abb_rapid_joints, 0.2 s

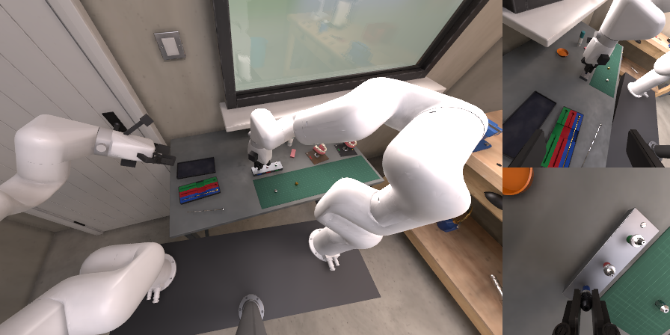R joints -44 -4 75 136 5 45 73, 420 -113 64, 0 0 -100, -71 -70 0, 13. L joints 3 -40 -12 148 46 75 -74, 361 211 260, 12 -78 -62, -83 -42 36, 89. Camera -31 -11 694, 57 -8 -82, -15 -99 0
T_ROB_R: MoveAbsJ [-44.3,-3.7,75.3,136.0,4.7,45.1,72.9], vmax, fine, tool0;
T_ROB_R: g_MoveTo 13.1;
T_ROB_L: MoveAbsJ [3.5,-39.8,-12.4,148.2,45.9,74.5,-74.3], vmax, fine, tool0;
T_ROB_L: g_MoveTo 89.0;

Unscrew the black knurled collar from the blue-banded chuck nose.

T_ROB_R: MoveAbsJ [-40.2,-3.0,71.1,135.9,3.7,45.1,44.7], vmax, fine, tool0;
T_ROB_R: g_MoveTo 0.2;
